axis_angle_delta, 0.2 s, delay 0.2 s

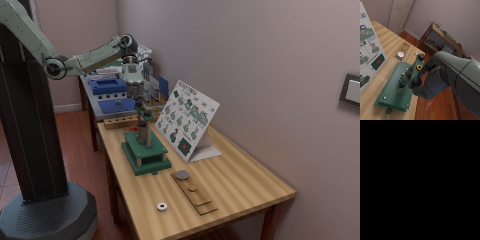R 379 517 1012, 0 0 -100, 99 -12 0, 20, tips 18 29 149, 22 83 151, 8 52 89, -13 49 80. Base. Camera 1431 277 1397, -84 36 -40, 38 93 3

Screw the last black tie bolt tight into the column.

position: 0.0 0.2 0.1; thumb: 0.0 0.1 0.0; index: -0.2 0.1 -0.1; middle: 0.0 0.0 0.0; ring: 0.0 0.0 0.0
base: 0.0 0.0 0.0
